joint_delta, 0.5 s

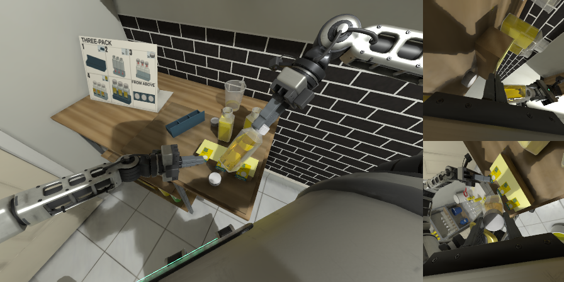R joints 105 92 -102 125 -52 78 16, 290 -250 239, -10 63 -77, 20 -74 -64, 42. L joints 57 30 -96 94 -27 25 3, 350 -94 78, -12 -96 -26, 23 -29 93, 0. Torso joints 413. Base. Head -24 52. Camera 109 -30 499, 56 -25 -79, -41 -91 0

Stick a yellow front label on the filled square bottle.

R500501500499503500498490 L499501498501499496501501 E500500
